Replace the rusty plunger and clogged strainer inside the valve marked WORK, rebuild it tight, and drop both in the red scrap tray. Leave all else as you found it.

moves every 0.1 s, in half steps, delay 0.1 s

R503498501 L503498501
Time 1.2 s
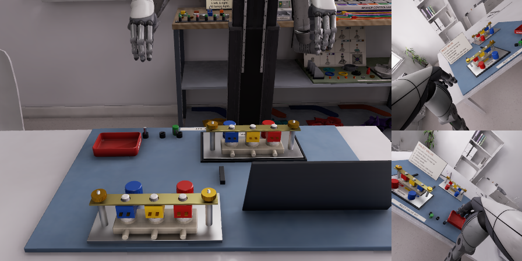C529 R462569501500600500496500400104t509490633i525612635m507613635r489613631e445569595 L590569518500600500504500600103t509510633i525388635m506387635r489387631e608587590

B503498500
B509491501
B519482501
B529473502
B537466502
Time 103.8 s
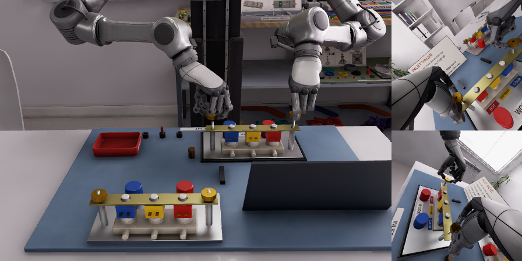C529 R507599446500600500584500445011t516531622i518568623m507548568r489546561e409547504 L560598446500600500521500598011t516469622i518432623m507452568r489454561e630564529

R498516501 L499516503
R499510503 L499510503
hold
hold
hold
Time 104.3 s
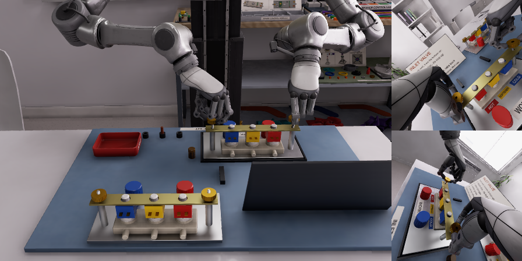C529 R507602446500600500584500445011t517531622i518568623m507548568r489546561e410549505 L560601446500600500521500598011t517469622i518432623m507452568r489454561e629565530

R499508503t500504499i500496499 L499508503t500496499i500504499
R500516504t500499500i500499500 L501514502498498501500t500501500i500501500
R500514504i500501500 L501512502i500499500
R500504506t500499500 Lt500501500
R506500515t500499500i500500499 L513498501t500501500i500499500
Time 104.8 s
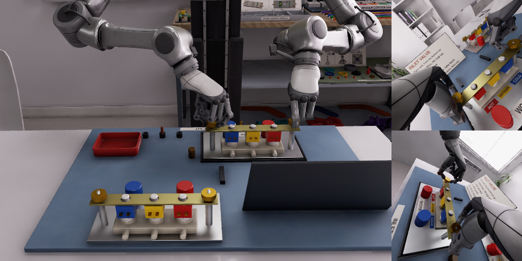C529 R507604446500600500584500445013t516530622i518570624m507548568r489546561e410550506 L560604446500600500520500598013t516470622i518431624m507452568r489454561e629566532

R509498524t500498500i500500499 L523498500
R501498525t500497500i500502499 L521498509t500502500i500498499e519488505
R487498516t500499500 L507498519t500501500
R472498487i500503500m500499504r500499504 L478498521i500497500m500501504r500501504
R470498462m500499506r500498505 L452498514i500499500
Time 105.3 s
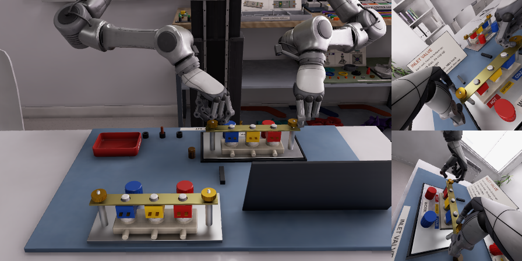C529 R507604450500600500584500445017t516528622i518573623m507548568r489546561e409551508 L564604447500600500520500598016t516472622i518427623m507452568r489454561e632564533

R488500451501500502500 L450500492m500501504r500501503
R516500468i499496499 L473500470i501507498
R536496505m500500502r500500502 L516498468m500500502r500501501
R536496538t500499500m500500504r500500504 L546496485i500501500m500500504r500501504
R508498548t500501500m500500504 L549496511i500499501
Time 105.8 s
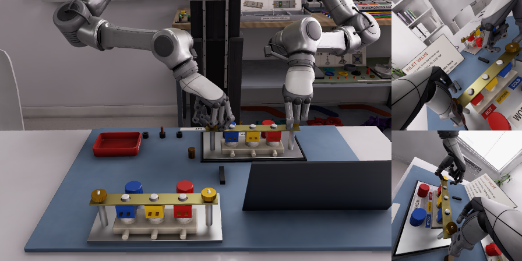C529 R507604443500600500584500446018t516527622i517574623m507547574r489544566e412549503 L557604444500600500520500598019t515476623i518427623m507453573r489455564e627566529

R481498533 L525498531t501494499
R460500496m500500502r500500501e470482505 L483500534m500500502r500500502
R464500467r500500502 L452498521t500499500m500500503r500500502
R486500454i500497500 L452500493t500501500
R518500468m500500501 L473500470i501507498
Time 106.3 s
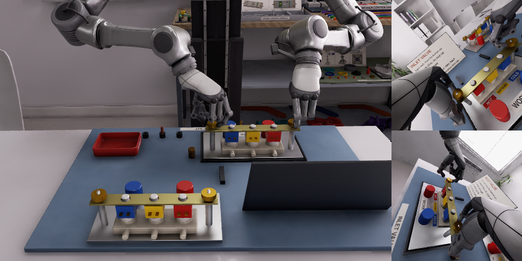C529 R505604447500600500584500446019t516528622i517578624m507547579r489544570e408549506 L560604449500600499520501598018t516472622i516420625m507453577r489456569e629567533

R539496506 L516496468
R537496539 L546496485i500501499r500500501e529476497
R508496548 L549496511t501496500i500499500e536480516
R481498533 L524498534t501494499
R460500496 L481500535m500500501
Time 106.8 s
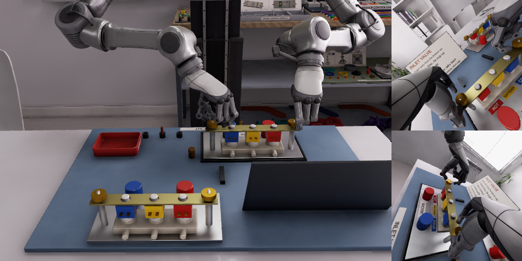C529 R509604449500600500584500446018t516526623i517574624m507547580r489544571e411550505 L562604444500600500520500598018t516474622i518427623m507453579r489456571e631564531

R464500467 L452498521t500499500
R486500454 L451500491
R516500468 L475500469i501507499
R539496506 L516498468
R536496538 L547496484i500501500
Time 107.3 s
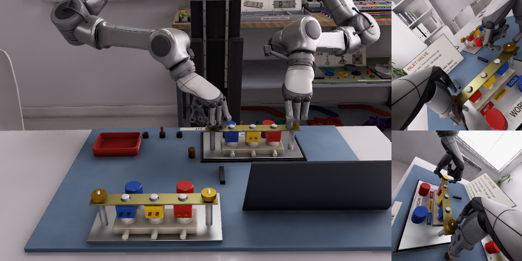C529 R505604443500600500584500446017t516528622i517574624m507547580r489544571e410548503 L556604445500600500520500598016t516472622i517426624m507453580r489456571e627567530

R508498548 L549498511
R481498533 L525498531t501494499
R460500496 L481500535t500498500
R464500467 L452498521
R486500454 L452500493
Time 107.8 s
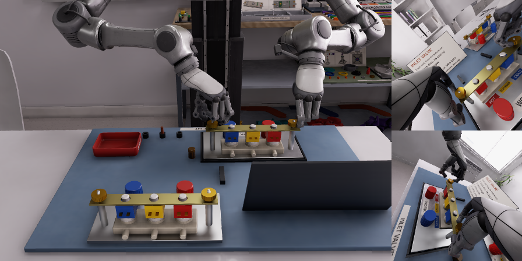C529 R506604450500600500584500446018t516527622i517576624m507547580r489544571e408550507 L562604448500600499520501598017t516472622i517424624m507453580r489456571e631566534

R518500468 L475500469t500501500i501507498
R539496506 L516496468e506482476
R537498539 L546498485i500501500
R508498548 L549496511t501496499i500499500
R479498534 L526498533t501494499
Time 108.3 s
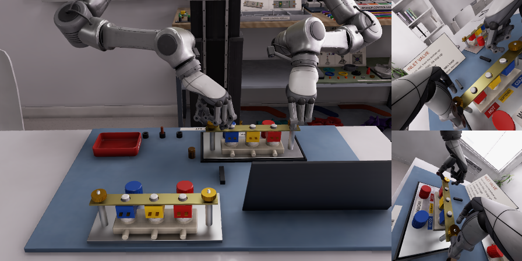C529 R509604446500600500584500446020t515524623i517574624m507547580r489544571e412550504 L560604444500600500520500598021t515478623i518427623m507453580r489456571e629565530

R460498496 L484500536
R464500467 L452498521t500499500
R486502454i500498499 L451500491
R516500468i500496499 L473500470i501507499
R539496506 L516498468
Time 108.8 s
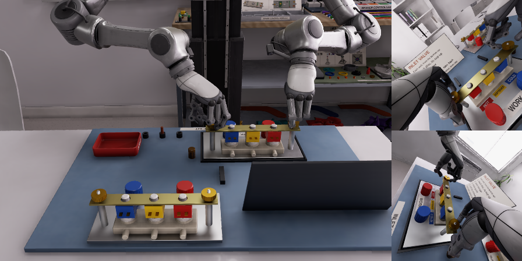C529 R504604444500600500584500446018t516528622i517575624m507547580r489544571e409548505 L557604448500600500520500598017t516472622i517424624m507453580r489456571e628567532

R537496539 L546498485t500501500i500501500
R508498548 L549498511t501496500
R481500533 L525498531t501494500
R460500496 L481498535t500497500
R464500467e485472489 L452498521t500499500e476512488
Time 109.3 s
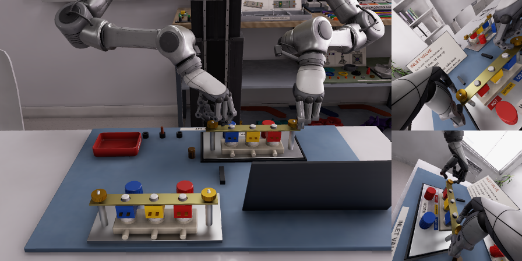C529 R508604450500600500584500446017t516527622i517574624m507547580r489544571e410551507 L563604447499600500520500598017t516473622i517427623m507453580r489456571e631565533

R488498453 L452500493t500501500e469506469
R518500468 L475500469
R537498507 L516498468
R534496538 L546498485
R508496548 L549498511t501495499
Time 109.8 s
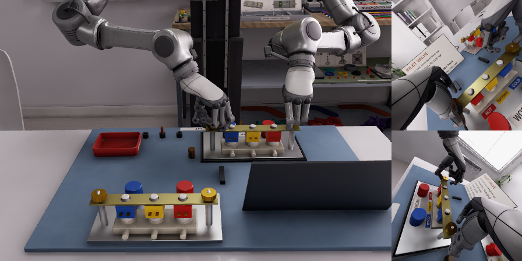C529 R507605444500600500584501446018t516526623i517574624m507547580r489544571e412548503 L557604444500600500520500598021t515477623i517426623m507453580r489456571e627566529

R481498533 L524498534t501493499
R460500496 L482498537t501497499
R464500467 L452498521t500499500
R487500456 L451500491t500501500
R518500469 L473500470i501507498
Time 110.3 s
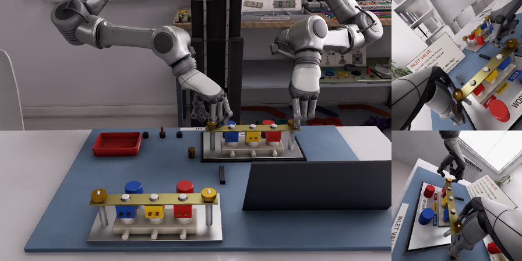C529 R505604447500600500584500446019t516528622i517578625m507547580r489544571e408548506 L560604449500600499520501598018t516471622i516420625m507453580r489456571e629567533

R538496505 L516496468
R535498536 L547498484i500501500
R508498548 L551498510i500499500
R481498535 L524498534t501494500
R461498498 L481498535i500499500e499506509
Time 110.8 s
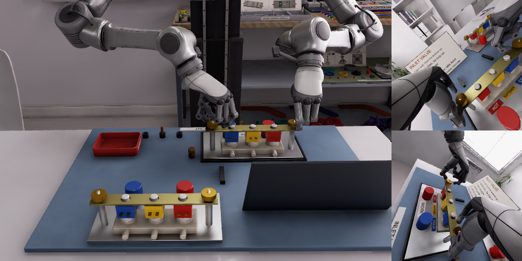C529 R509604449500600500584500446018t516526623i517574624m507547580r489544571e411550505 L562604444500600500520500598018t516474622i518427623m507453580r489456571e630565532

R464500467 L451498519t500499500
R486500454 L453500490
R518500468 L475500469t500501500i501507499
R539496506 L516498468
R540498536 L545498483i500501500
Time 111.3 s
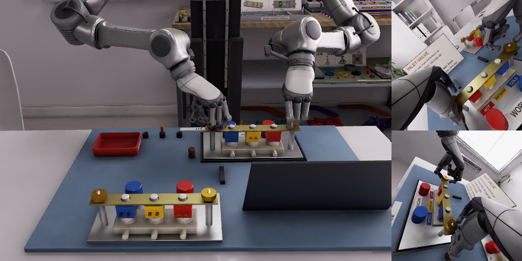C529 R506604443500600500584500446017t516528622i517574624m507547580r489544571e410548503 L556604445500600500520500598016t516472622i517426623m507453580r489456571e627567530

R526498535 L546498491t501495499
R513498516 Lt501493499i500499500
Rt501504499 Lt501495499
Rt501504499 Lt500499500
R496498501 L500498504
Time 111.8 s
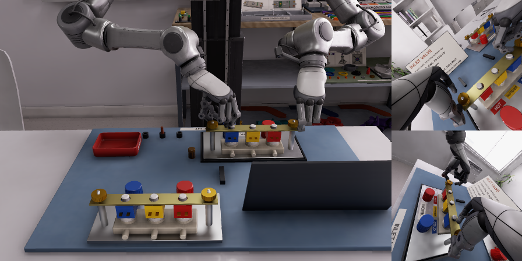C529 R511604448500600500584500446019t516525623i517574624m507547580r489544571e413551504 L563604443500600500520500598016t516472622i518426623m507453580r489456571e630565530

R483498511t501504499 L504498522
R465498516t501504499 L502498538
R457498495t500501500 L478498538
R464498469t500499501 L455498522
R489500455i500497499 L454500492502502499500
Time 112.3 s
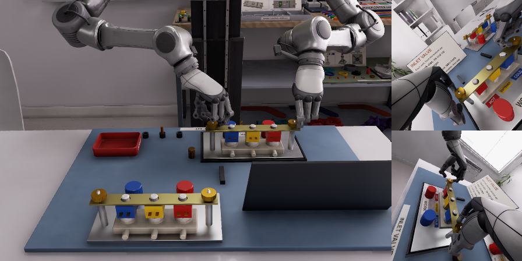C529 R506604449500600500584500446016t516530622i517576624m507547580r489544571e408550507 L562604448500600499520501598018t516472622i517423624m507453580r489456571e631566534

R518500469t500498500 L475500469i501507499
R538498505 L515496466
R536498538t500499500 L545498483i500501500e527478498
R508498548 L549498509
R479498534t501504500 L526498533t501494499i500499500
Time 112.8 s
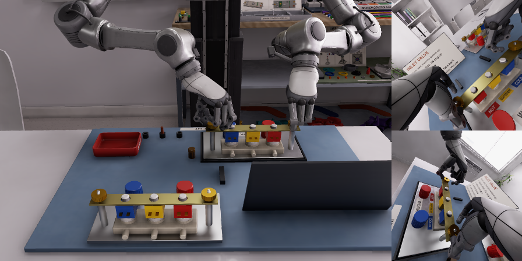C529 R509604446500600500584500446021t515524623i517574624m507547580r489544571e412550504 L560604444500600501520499598021t515477623i518427624m507453580r489456571e628565530

R460500496 L482500537
R464500467 L452498521
R487500456 L451500491t500501500
R518500469e526492473 L475500469i501507498
R539498506e528506485 L516496468
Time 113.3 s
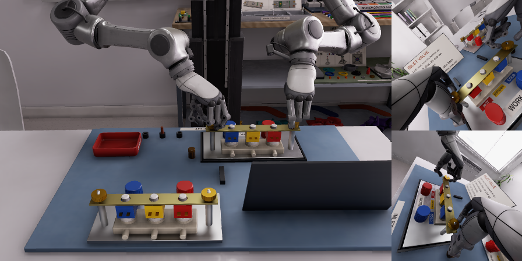C529 R504605444500600500584500446017t516528623i517575624m507547580r489544571e409548505 L557604448500600500520500598017t516472622i517424624m507453580r489456571e627567532

R536496538 L547496484i500501500
R508496548 L549498509t501495500
R481498533t501504499 L524498534t501493499i500499500
R460500496 L482500537t501497500
R464500467 L452498521t500499500
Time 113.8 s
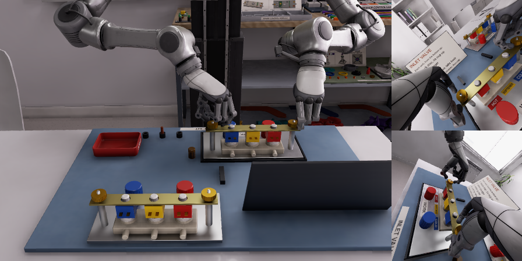C529 R508604450500600500584500446017t516527623i517574624m507547580r489544571e409550506 L563604447500600500521500598016t516473622i517427624m507453580r489456571e631565533

R487502456 L451500491t500501500
R518500469 L475500469i501507499e477498464
R538496505 L516496468e506484476
R535496536 L547498484i500501500e528480500
R508498548t500501500 L549498509t501495500e531486520
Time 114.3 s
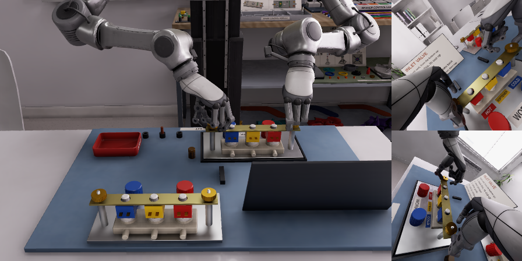C529 R507605443500600500584500446018t516527622i517574624m507547580r489544571e412548503 L557604444500600501521499598021t515477623i518427623m507453580r489456571e627566529

R481500535t501504499 L523498532t501493499i500499500e522496528
R461500498 L482498537t501497500e495512515
R464498467 L453498522t500499500e472518494
R487500456 L452500493t500501500e466512472
R518500468 L475500469i501507499
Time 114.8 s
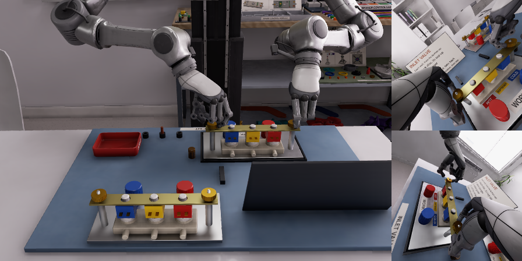C529 R505604447500600500584500446019t516528622i517578624m507547580r489544571e408548505 L560604449500600500520500598018t516471622i516420625m507453580r489456571e629566533

R539498506 L516498468
R536496538 L547498482i500501500
R508496548t500501500 L549498509
R481498533 L526498533t501494499i500499500
R460500496 L482498537
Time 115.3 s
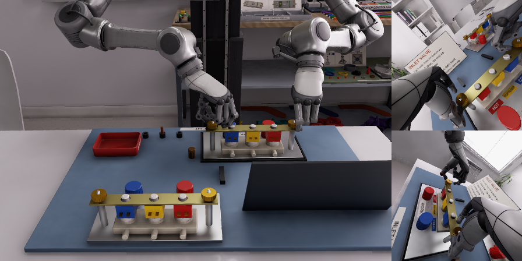C529 R509604449500600500584500446018t516526622i517574624m507547580r489544571e411550505 L562604444500600500521500598018t516474622i517427624m507453580r489456571e630565531

R464500467 L452498521t500499500
R487500456 L451500491
R518500469 L475500469i501507498
R539498506 L516496468i500503499
R536496538 L547498484i500501500
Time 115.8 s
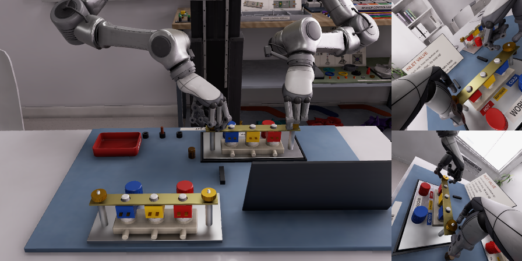C529 R506605443500600500584500446017t516528622i517574624m507547580r489544571e410547503 L556604445500600500521500598016t516472622i517426624m507453580r489456571e626567530

R508496548 L549498511e537484518
R481498533 L523498532t501494499i500499500e526492524
R460500496 L481500535
R464500467 L454498520t500499500
R487502456 L454500492t500501500
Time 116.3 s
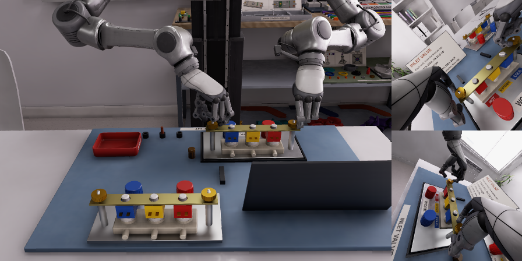C529 R506604449500600500584500446018t516527622i517576624m507547580r489544571e408549506 L562604448500600500520500598017t516472622i517424624m507453580r489456571e631565534

R518500468 L475500469t500501500i501507499
R538496505 L516496468i500503500
R536496538 L546496485i500501500
R508498548 L549498511t501495500
R481498535 L524498534t501493499
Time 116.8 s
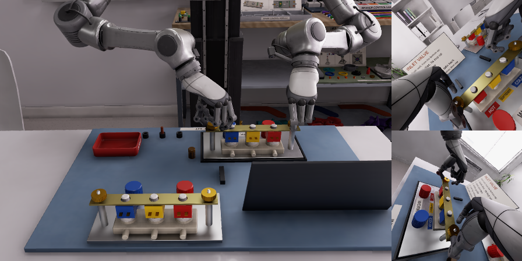C529 R509605446500600500584500446021t515524623i517574624m507547580r489544571e412549504 L560604444500600500520499598021t515478623i517427624m507453580r489456571e628565530

R460500496 L481500535t501497500
R464500467e485474489 L453498518t500499500
R486500454e508478476 L451500491t500501500
R518500469e527494475 L474500471
R539498506e530512489 L516496468
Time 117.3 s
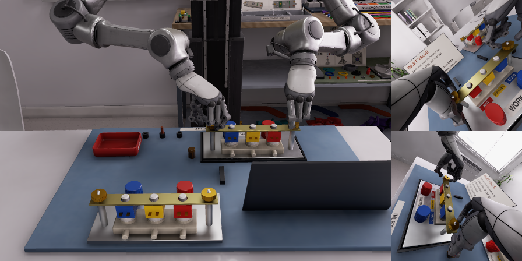C529 R504605444500600500584500446018t516527622i517575624m507547580r489544571e409547504 L557605448500600500520500598017t516472622i517425624m507453580r489456571e627568532

R536496538e515520505 L547498484
R508496548e490514519 L549498511
R481498533e474502521 L524498534t501493499
R460500496 L481498535t501497500
R464500467 L452498521t500499500
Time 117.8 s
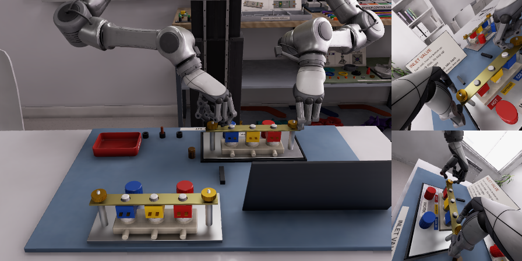C529 R508605450500600500584500445017t516527622i517574624m507547580r489544571e409549506 L563604447500600500521500598017t516473622i517426623m507453580r489456571e631565533

R487500456 L451500491t500501500e468510472
R518500469 L475500469e479496463
R539498506 L516496468
R536496538 L547498484
R508498548 L549498511t501495500
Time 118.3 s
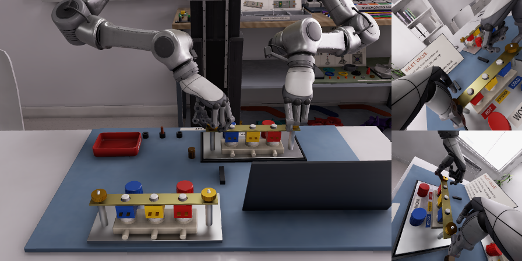C529 R507605443500600500584500446018t516526622i517574624m507547580r489544571e412548502 L557604444500600501521499598021t515477622i517426623m507453580r489456571e627566529

R481498533 L526498533t501493499
R460500496 L482500537t500497500
R460498468 L453498522t500499500
R469500465 L456500513t500501500
L475500507i501507498
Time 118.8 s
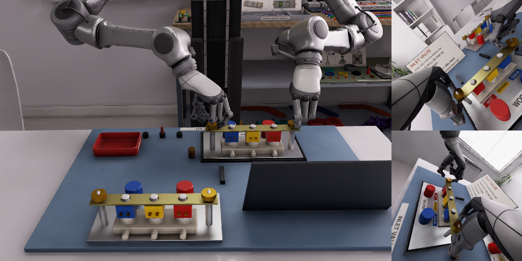C529 R505605447500600500584500446019t516527622i517578624m507547580r489544571e408548505 L560604449500600500520500598019t516472622i516420625m507453580r489456571e629567533

R496498501499500498500 Li501506498
hold
Li500501500
R504498500 L501500497
R519498493 L497498482
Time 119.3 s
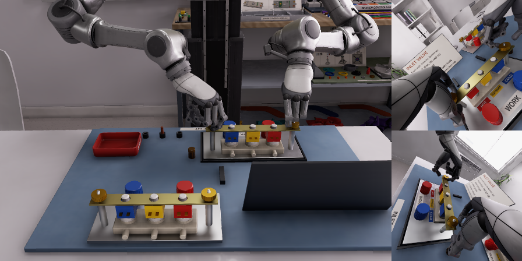C529 R502605445500600500584500446018t516527622i517575624m507547580r489544571e407547505 L557604449500600500521500598017t516473622i518426623m507453580r489456571e627568533

R534496487i500498500 L498498467
R542498508i500499500 L519498467i500499500
R535498536i500501500 L545500483
R508498548i500501500 L547498512t501496500e536484521
R481498535t501505499 L526496533t501493499e527492526
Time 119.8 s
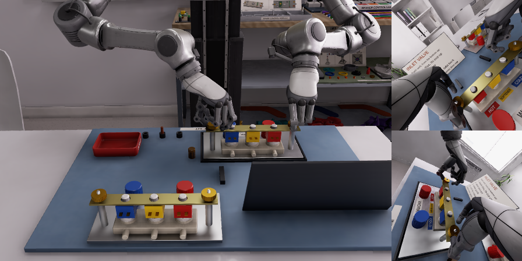C529 R509605446500600500584500446021t515523623i517573624m507547580r489544571e412549504 L560605444500600501521499598022t515478623i518427623m507453580r489456571e628566530

R461500498 L484498536t501498500e499508513
R464500467 L452498521e472518494
R487500456 L450500493e464514473
R516498470i500495499 L473500470i501507499e474502467
R539496506i500498500 L516498468e503488480
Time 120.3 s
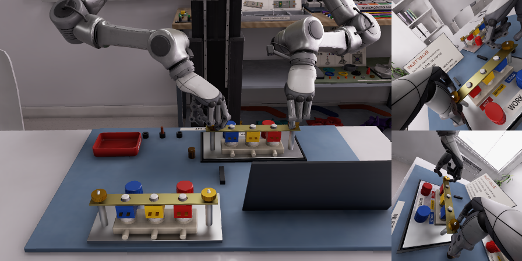C529 R504605444500600500584500446017t516528622i517575624m507547580r489544571e408547504 L557605448500600500520500598017t516472622i517424624m507453580r489456571e627567532

R536496538 L546498485i500501500e524482501
R510498548t500501500 L551498510e534486521
R481498533 L526498533t501495499
R460500496t500501500 L484500536i500499500
R464498467 L452498521
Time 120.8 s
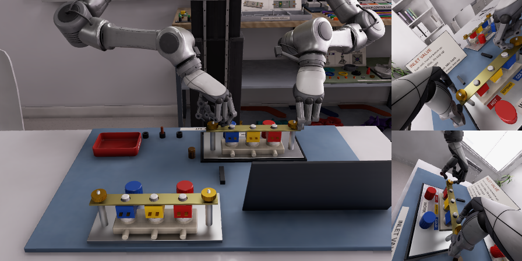C529 R508605450500600500584500446017t516527622i517573624m507547580r489544571e409550506 L563605447500600500520500598016t516473622i517427623m507453580r489456571e631565533

R487500456i500498499 L450500493t500501500i501504499
R516500470i500495498 L471498470t500501500i501508498
R539498506i500499499 L515496466
R536496533 L545498483i500501500
R510496531 L536496503t501497500
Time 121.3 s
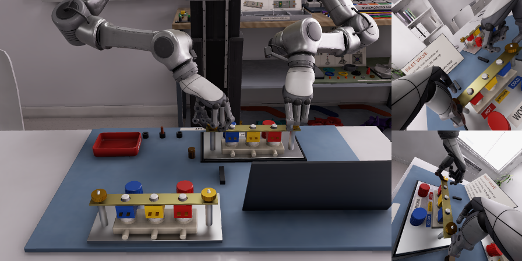C529 R508605444500600500584500446018t516526622i517574623m507547580r489544571e412548503 L557605444500600501521499598019t515476622i518427623m507453580r489456571e626567529

R486498508 L503498518t501494500i500499501
R478500493t501503500 L486500518i500499500
Lt500499500
R496498501
Rt500499500 Lt500501500
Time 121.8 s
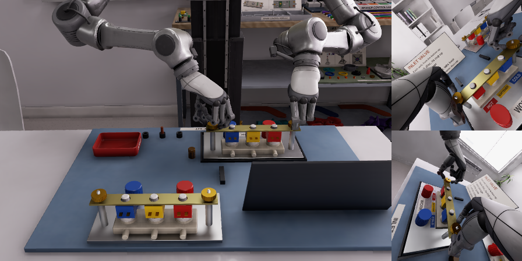C529 R507605446500600500584500446016t516528622i517574623m507547580r489544571e410549505 L560604446500600500521500598016t516472622i518426623m507453580r489456571e629567532

Rt500499500 L501498504
hold
hold
hold
L501498504
hold
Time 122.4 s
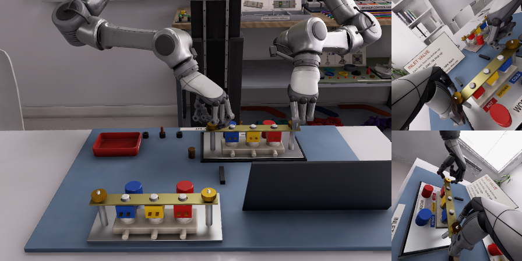C529 R507605446500600500584500446017t516528622i517574623m507547580r489544571e410549505 L560604446500600500521500598017t516472622i518426623m507453580r489456571e629567532

L499498503
hold
L506498500
L519498495
L525498499
